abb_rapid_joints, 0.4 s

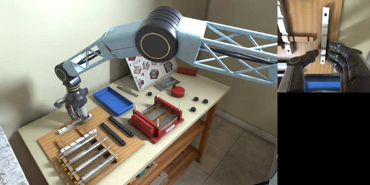R joints -19 75 -14 48 16 56 17, 949 210 41, 4 -1 -100, 98 -18 4, 28, tips 0 -27 176, 30 24 178, 0 25 178, -30 24 178. Torso joints 646. Base. Camera 274 586 697, 50 -64 -59, -80 -60 -3
MoveAbsJ [-19.2,74.9,-14.3,48.5,15.5,56.0,17.3], vmax, fine, tool0;
g_MoveTo 28.2;
Set_thumb [0.0,-26.9,176.0];
Set_index [30.3,24.5,177.7];
Set_middle [0.0,24.7,178.1];
Set_ring [-30.3,24.4,178.0];
Set_torso [646.4];
Set_base [0.0,0.0,0.0];

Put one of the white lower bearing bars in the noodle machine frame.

MoveAbsJ [-19.2,75.5,-14.2,48.2,15.5,55.6,17.3], vmax, fine, tool0;
g_MoveTo 26.9;
Set_thumb [0.0,-24.9,176.0];
Set_index [30.3,22.9,177.7];
Set_middle [0.0,22.7,178.1];
Set_ring [-30.3,22.9,178.0];
Set_base [0.1,0.0,0.0];
